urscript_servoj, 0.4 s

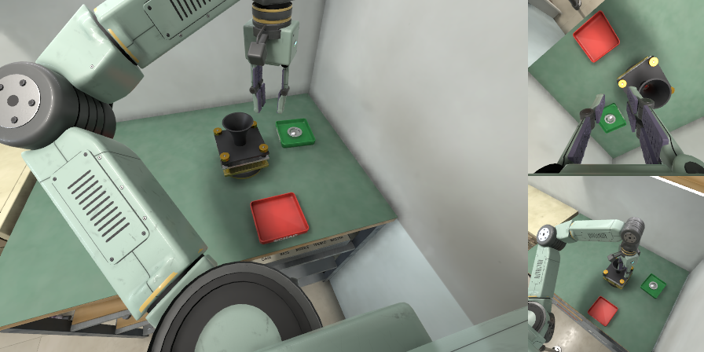R joints -36 111 63 101 62 110 139, 625 -142 260, -1 0 -100, 56 83 -1, 36. Torso joints 605. Base. Head -15 52. Camera 228 -20 527, 60 -16 -79, -26 -96 0
servoj([-0.6343, 1.9291, 1.0957, 1.7701, 1.0869, 1.9263, 2.4277])
rq_move(179)
set_torso([0.605])
set_base([0.000, 0.000, 0.0000])
set_head([-0.2661, 0.9054])

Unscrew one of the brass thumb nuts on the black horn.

servoj([-0.6696, 1.9084, 1.1824, 1.7879, 1.1448, 1.8543, 2.5879])
rq_move(185)
